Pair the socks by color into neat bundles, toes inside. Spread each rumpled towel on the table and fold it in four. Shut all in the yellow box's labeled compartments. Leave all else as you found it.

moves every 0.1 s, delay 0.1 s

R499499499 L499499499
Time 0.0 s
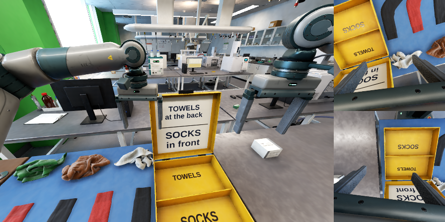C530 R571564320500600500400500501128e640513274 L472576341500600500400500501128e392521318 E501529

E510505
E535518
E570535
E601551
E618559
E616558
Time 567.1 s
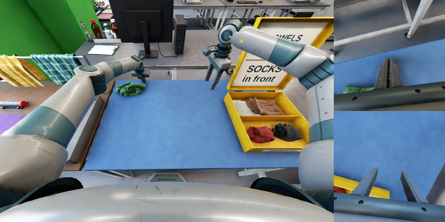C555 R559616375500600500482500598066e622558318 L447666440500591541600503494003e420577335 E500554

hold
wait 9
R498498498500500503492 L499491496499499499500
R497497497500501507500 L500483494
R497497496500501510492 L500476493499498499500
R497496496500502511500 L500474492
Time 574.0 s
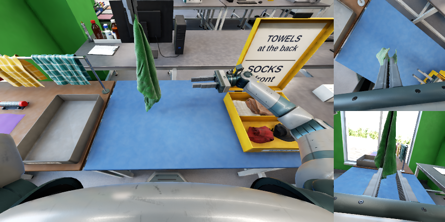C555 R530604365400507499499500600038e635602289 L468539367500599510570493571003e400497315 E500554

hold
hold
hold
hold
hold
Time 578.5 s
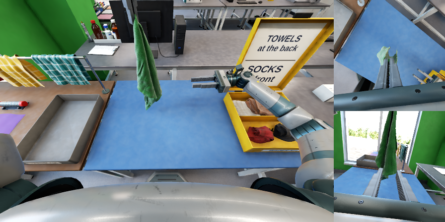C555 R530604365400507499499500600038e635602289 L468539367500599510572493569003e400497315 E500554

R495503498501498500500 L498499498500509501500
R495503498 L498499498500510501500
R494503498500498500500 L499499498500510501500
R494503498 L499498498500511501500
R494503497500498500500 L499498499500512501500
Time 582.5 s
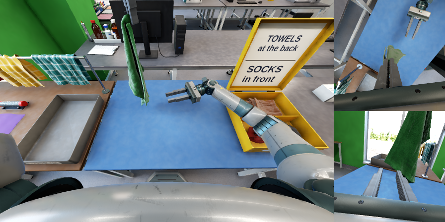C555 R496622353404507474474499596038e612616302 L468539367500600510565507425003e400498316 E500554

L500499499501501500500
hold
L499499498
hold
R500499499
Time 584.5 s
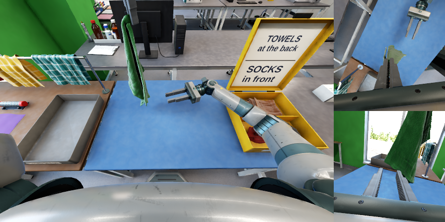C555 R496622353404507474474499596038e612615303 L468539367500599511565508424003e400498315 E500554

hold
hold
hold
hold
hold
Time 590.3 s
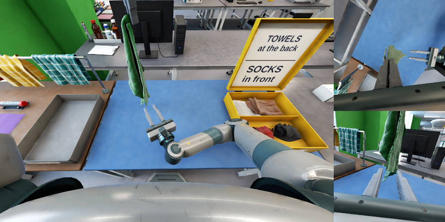C555 R473623338454508588589500546038e582628307 L468539368500599511565508424003e400498316 E500554

R492500513
R492500515501500500500
R491500515
R492501514e495493508
R493500512e495493507
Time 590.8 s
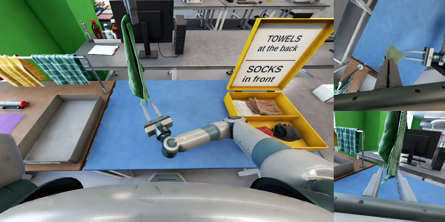C555 R469623344454507588589500546038e580626310 L468539368500599511565508424003e400498316 E500554

R495500510e496494506
R496499506e498496503
Re499498502
hold
hold
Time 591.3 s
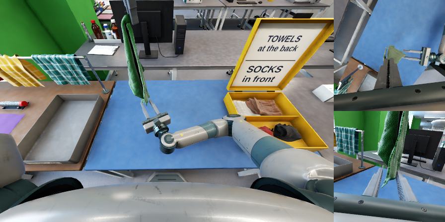C555 R467623347454507588589500546038e579625311 L468539367500599511565508424003e400498316 E500554

hold
R501499499500500500492
hold
R501499499500500500492
hold
R500499499500500500492
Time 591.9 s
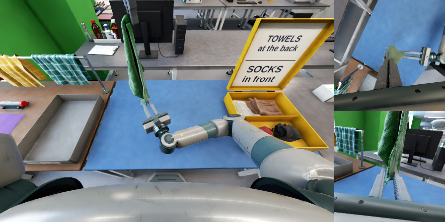C555 R467623347454507588589500546022e579624311 L468539368500599511565508424003e400498316 E500554

hold
R500499499500501500494
hold
R500499498500500500497
hold
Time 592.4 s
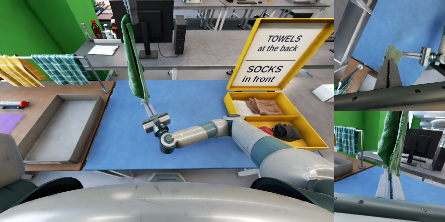C555 R467623347455507589589500546003e578625311 L468539367500599511565508424003e400498316 E500554

hold
R501499499
R501499499501500500497
hold
hold
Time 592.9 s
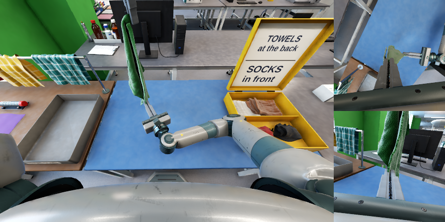C555 R467623347454507589589500546003e579625311 L468539368500599511565508424003e400498316 E500554

hold
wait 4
Re499493506
Re496483515
R500499499e493473524
Re490468528
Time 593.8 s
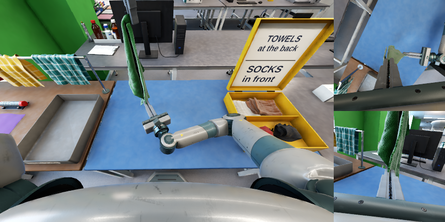C555 R467623347454506589589500546003e578621315 L468539368500599511565508424003e400498316 E500554

Re488465528
Re487465527
Re485464525
R502499500499500500500e487465523 L500499499
R507498501497498499500e502467518 L498501501500502499500
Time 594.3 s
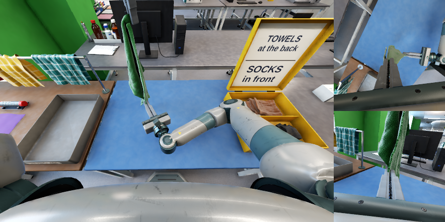C555 R467623347454506589589500546003e572606325 L468539367500599511565508424003e400498316 E500554

R512497503495495498500 L496503503500504497500
R516496504493493497500 L494505504500506496500
R518495505493491497500 L494506505500506495500
R519494506493491497500 L493507505500507495500
R519494506492490497500 L492507506500507495500
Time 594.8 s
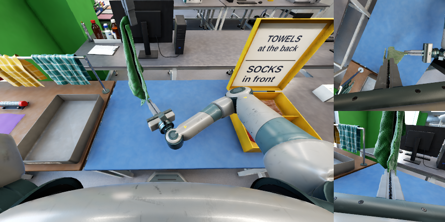C555 R472622348447514584585501553003e583594329 L465541369505599510561505421003e395502316 E500554

R520493506492490497500 L492507506500508495500
R521493507491489497500 L492507506500508495500
R522492508491488496500 L492508507500508494500
R523491509490487496500e549443491 L492508507501509494500
R525489509489487495500 L492510507500509493500
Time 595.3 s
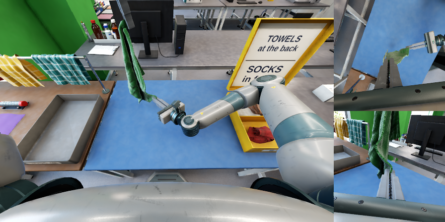C555 R481620352437527572576504565003e603576328 L462545373514599509551501414003e389508316 E500554

R526488510489486495500 L492510507501510493500
R527487512490486492500 L492511507501509492500
R528486514492485490500 L492512508501509493500
R528484515493485487500 L492512508501508493500
R529483516494485486500 L492513508501508493500
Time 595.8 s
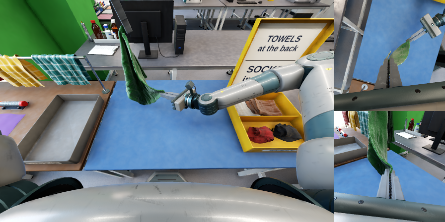C555 R492615358428543554562506578003e618548321 L458550376526596508540497408003e383516316 E500554

R530481518494484486500 L492514508502508493500e488517499
R531479519494484485500 L492514508502508492500
R531477520493484485500 L493514508502508492500
R529476520494485485500 L494514507502508492500
R525477518494486487500e466438491 L494512506502507493500
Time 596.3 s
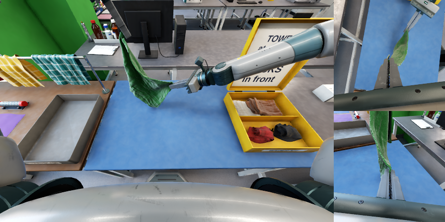C555 R504608366428561533544503590003e613512314 L455556380537593507528496404003e377523315 E500554

R522480515495488488500e475461494 L495510506501506494500
R521484513496489489500e483477497 L496509505501506495500
R524483515496489488500e485484499 L497510506501506495500
R525479517496489487500e486488500 L498512506502507494500
R525476518497489485500e486491502 L497513507502506493500
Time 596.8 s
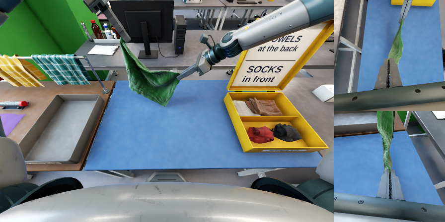C555 R514600373435574517528503596003e606499311 L453561383545589504519495402003e375530315 E500554

R524474518498490484500e487494503 L496512507502506493500
R523474518499491484500e489498505 L496512507502505493500
R521474517499492485500e490502507 L497511507502505494500
R520474517500492486500e490504509 L497511507502505494500
R519475516500493487500e489505510 L498510506502505494500
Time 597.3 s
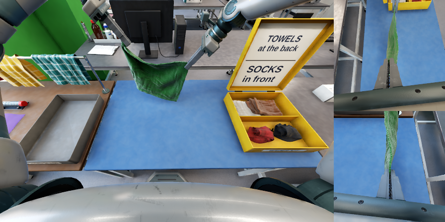C555 R524589381452587506515501599003e602497312 L452566387554584503510497401003e373537316 E500554

R518476515500493488500e488505510 L498509505502505494500
R516476514499494489500e487506511 L499508505502504495500
R515477513499494490500e486508512 L499508504502504495500
R514477512499494490500e486509513 L499508504502503496500
R514479512500494490500e486510513 L499508504501503496500
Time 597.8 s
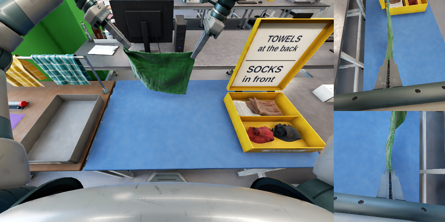C555 R530579388466594502506500600003e598499316 L451570389561580501504499400003e372542316 E500554

R512479511500495491500e486510513 L499506504501503496500
R509486507500496493500e488508510 L500504502
R505492503
hold
hold
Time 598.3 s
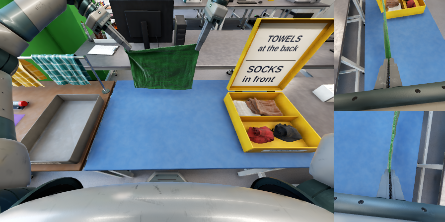C555 R534573392476597500500500600003e594500318 L451573391564577500501500400003e373544316 E500554

hold
hold
hold
hold
hold
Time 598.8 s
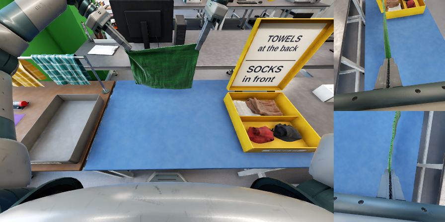C555 R534573392476597500500500600003e594500318 L451573391564577500501500400003e372545316 E500554

hold
hold
hold
hold
hold
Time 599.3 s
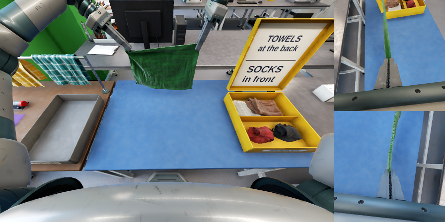C555 R534573392476597500500500600003e594500318 L451573391564577500501500400003e372545316 E500554

hold
hold
hold
hold
hold
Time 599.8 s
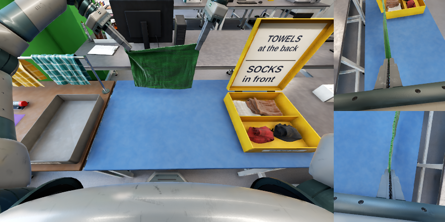C555 R534573392476597500500500600003e594500318 L451573391564577500501500400003e372545316 E500554

hold
hold
hold
hold
hold
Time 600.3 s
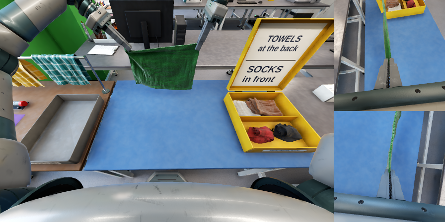C555 R534573392476597500500500600003e594500318 L451573391564577500501500400003e372545316 E500554

hold
hold
hold
hold
hold
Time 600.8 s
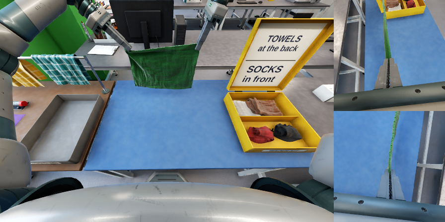C555 R534573392476597500500500600003e594500318 L451573391564577500501500400003e372545316 E500554

hold
hold
hold
hold
hold
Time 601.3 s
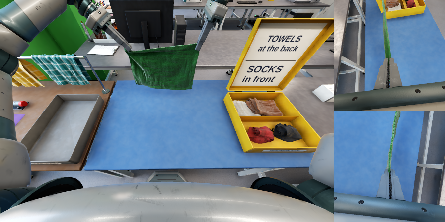C555 R534573392476597500500500600003e594500318 L451573391564577500501500400003e372545316 E500554

hold
hold
hold
R500506502e500512507 L500503502
R500514505e501520511 L500507506
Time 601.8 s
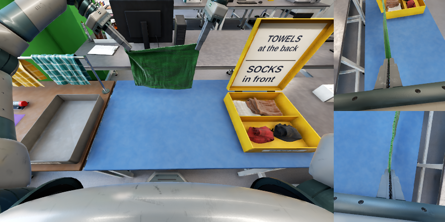C555 R534573392476597500500500600003e594501318 L451573391564577500501500400003e372545316 E500554

R499520507 L501512508
R499523507 L501514508
R499522506 L501515506
R498522504501500501500 L500515504
R498522502 L500516502501501500500
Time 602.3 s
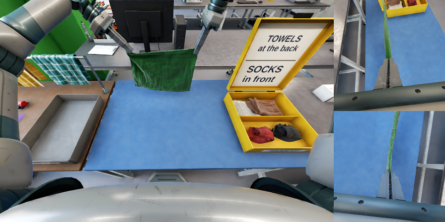C555 R533582395476597500500500600003e594508322 L451579394564577500501499400003e374547318 E500554

R499524501 L501518501
R500525499 L501522499
R501527497 L501525497
R501527494 L500527493
R501527491 L500529489
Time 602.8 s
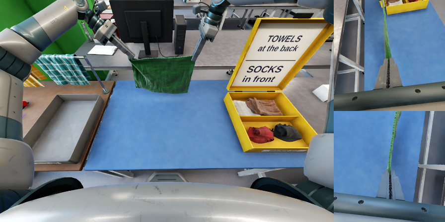C555 R533592395475597500500500600003e596513324 L451588395564577500500500400003e373553317 E500554

R500527488 L500529486
R500526486 L500529483
R501526482 L501528479
R501526479e513515500 L500527476
R501525474 L501527472
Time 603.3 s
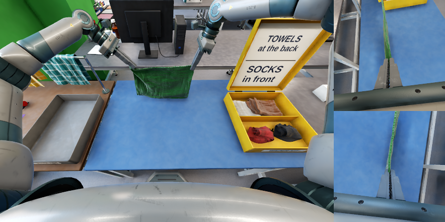C555 R533604390475597500500500600003e600516324 L451600389564577500500500400003e368559313 E500554

R500525471 L500527469
R500526470 L500528467500500500500
R500527470 L500529467e484512483
R501528470e514517499 L500530468e484511483
R501529470e515520499 L501531468
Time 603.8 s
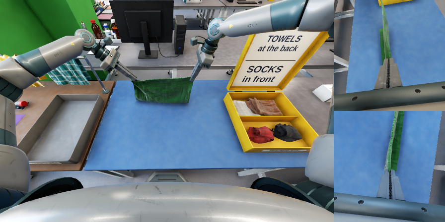C555 R533615379475597501500499600003e607520322 L451613377564577501501500400003e360565304 E500554

R501530470 L501531468
R501531470 L500531467
R500531469e511522500 L500532467
R500531468e513524499 L500532466
R500530468 L500531467
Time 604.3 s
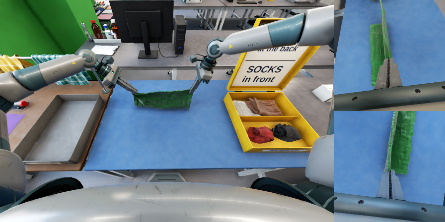C555 R533629367476597500500500600003e613528321 L451626364564577501501500400003e353570296 E500554

R501529469e511523499 L501530467
R501528469e511525499 L500530467
R501528469e510525499 L500529467
R500527470 L500528468
R501526470e507521499 L500527468
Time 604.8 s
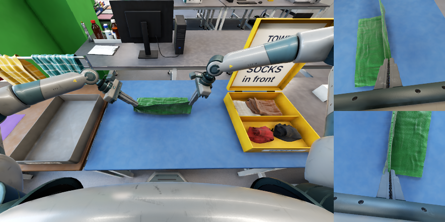C555 R533642354475597501500499600003e617536320 L451641349564577501501500400003e349575289 E500554

R500525470e509526498 L501526469
R500523471e508525498 L500525469
R501522472 L500523470
R501521473 L501523470
R501520473 L500522472
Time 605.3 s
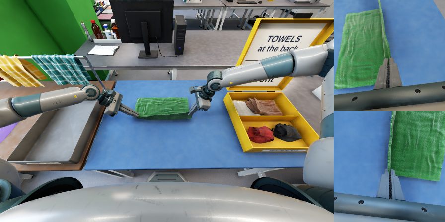C555 R533652343475597500500500600003e620545320 L451650338564577501501500400003e346578282 E500554

R500519473 L500520472
R500516474e506520497 L500517473
R500514474e508525495 L500515473
R501512475e508525493 L500512474
R501511476e506520495 L501510475
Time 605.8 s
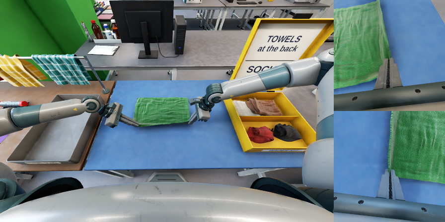C555 R533659332475597500500500600003e623554318 L451659327564577501501500400003e344580277 E500554

R501509476e503512497 L501509476
R501508476e501510498 L500509476
R501508476500499500500 L500507476
R500507476 L500506476
R500506476 L500505477
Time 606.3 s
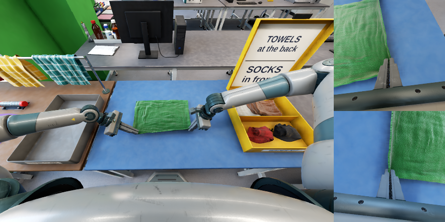C555 R533663323475597500500499600003e625559317 L451663317564577501501500400003e342581272 E500554

R500505477 L500505478
R500503484 L500504483
hold
R501500497
hold
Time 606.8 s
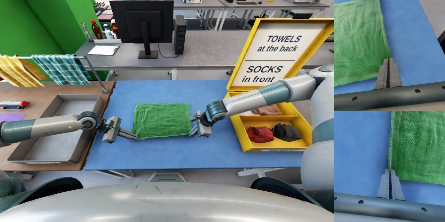C555 R533665316475597501499499600003e626562316 L451664311564577501500500400003e341581269 E500554

hold
hold
L501499499
R501500499500500500521 L501499499500500500521
hold
hold
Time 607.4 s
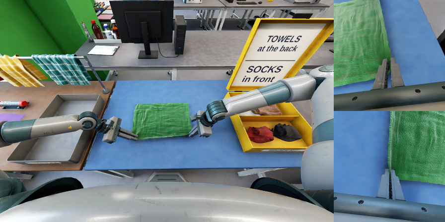C555 R533665316475597500499500600023e626562316 L451664310564577500500500400024e341581269 E500554

hold
hold
hold
hold
hold
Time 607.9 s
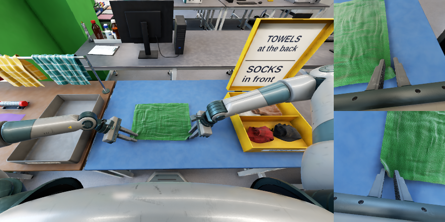C555 R533665316475597500499500600024e626562316 L452664310564577500500500400024e341581269 E500554

hold
hold
L502500500
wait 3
R500499496 L498499496500500503500
R500499492 L494498493500500506500
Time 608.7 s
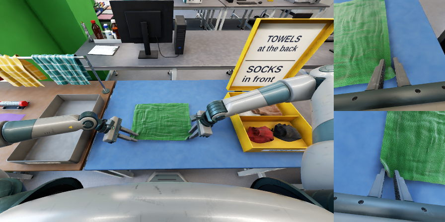C555 R533665316475597500499500600024e626562316 L452664310564577500500500400024e341581270 E500554

R501498488 L490498490500500508500
R502498486500500499500 L487498489500500510500
R502498484 L483498488500500511500e497491499
R502498483 L480498487500500512500e497490499
R503498480500500498500e499502501 L475499487500500513500
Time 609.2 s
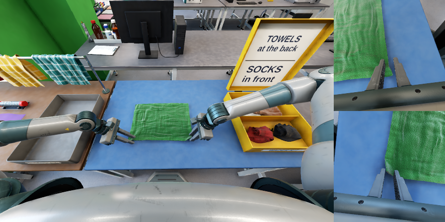C555 R534664311476597500499500600024e627563315 L446664306553585500500500400024e340578269 E500554

R504498480e498501501 L473499487500500515500
R504496483500500497500e495498504 L478498490500500515500
R503495489500500496500e494497506 L484496494500500515500
R502490495500500496500 L491492498500500514500
R502487499500500496500 L495487501500500513500
